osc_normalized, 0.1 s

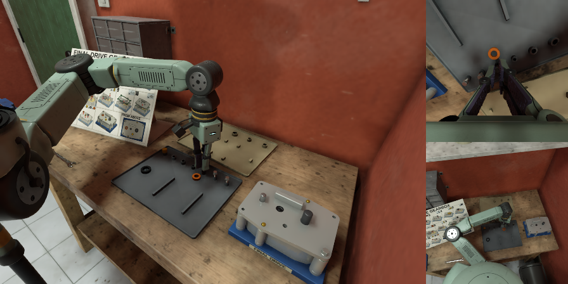R 624 70 44, 0 0 -100, -5 100 0, 6. Base. Camera 410 -372 432, 40 74 -54, 89 -46 4

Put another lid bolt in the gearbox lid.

[-0.006, -0.002, 0.068, 0.000, 0.000, 0.000, 0.99, 0.000, 0.000, 0.000]
